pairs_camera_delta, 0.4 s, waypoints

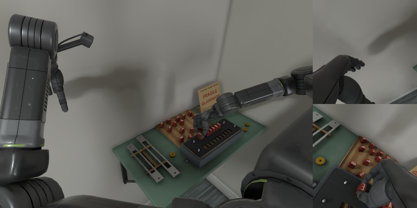R 204 140 900, 0 90 44, -57 -36 74, 6, tips 15 32 124, 16 60 125, 7 45 63, -10 42 56, -22 41 51. L -279 -16 547, 0 83 56, 61 44 -66, 96, tips 15 12 123, 21 -106 124, 4 -106 125, -13 -107 122, -28 -104 102. Base. Camera 704, 0 -83 -56

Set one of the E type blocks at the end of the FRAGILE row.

R: position x=+6 y=+5 z=+4 rotation rx=-0.2 ry=-6.2 rz=+9.3 grip=-6 thumb thumb_x=+2 thumb_y=+15 thumb_z=-4 index index_x=+2 index_y=-13 index_z=-5 middle middle_x=+0 middle_y=-1 middle_z=+1 ring ring_x=+0 ring_y=+0 ring_z=+0 little little_x=+1 little_y=-1 little_z=+1 | L: position x=+1 y=+0 z=+0 | base forward=+0 left=+0 turn_left=+0.0
